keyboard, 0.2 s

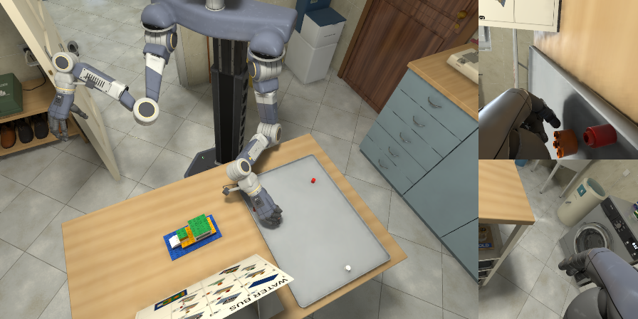R -594 804 700, 0 100 0, -36 0 -93, 96, tips 15 -12 123, 21 106 124, 4 106 125, -13 107 122, -28 104 102. L 173 963 426, 68 73 9, -14 0 99, 30, tips 15 -15 124, 15 -78 125, 6 -43 74, -10 -40 65, -22 -39 59. Base. Camera 1845, 3 82 58, 100 -4 0

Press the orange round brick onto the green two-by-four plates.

L> r16 x1
